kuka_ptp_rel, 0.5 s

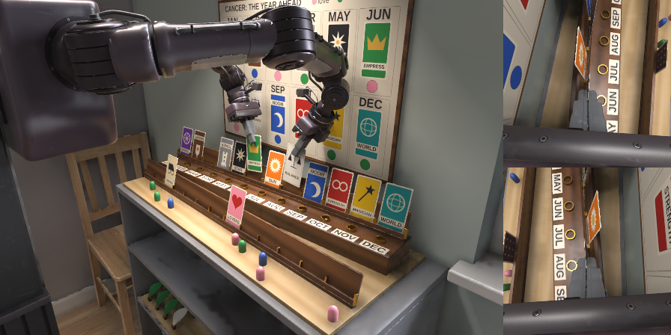R joints 96 36 -114 61 -60 43 -146, 609 -199 1092, -5 53 -84, 100 1 -6, 0. L joints 94 12 -111 56 -52 38 -123, 612 -19 1093, -8 -53 -85, -100 0 10, 0. Torso joints 891. Base. Camera -185 -823 1428, 65 67 -36, 71 -71 -2

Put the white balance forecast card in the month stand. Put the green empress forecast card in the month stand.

R: PTP_REL {A1 -0.30, A2 -1.19, A3 -0.61, A4 -1.98, A5 0.19, A6 0.97, A7 -0.50}
L: PTP_REL {A1 -0.20, A2 -0.42, A3 -0.17, A4 -0.88, A5 0.35, A6 -0.18, A7 0.03}
